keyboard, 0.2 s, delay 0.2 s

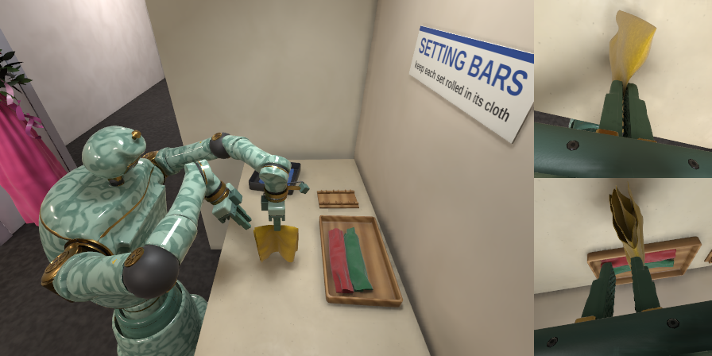R -93 565 582, 53 85 0, 0 0 100, 19. L -1 603 600, -1 100 0, -1 0 -100, 4. Base. Camera 786, -3 57 82, 100 5 0

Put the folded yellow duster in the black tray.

R> d1 r2 s39 k1 q5 j3 z14 L> x3
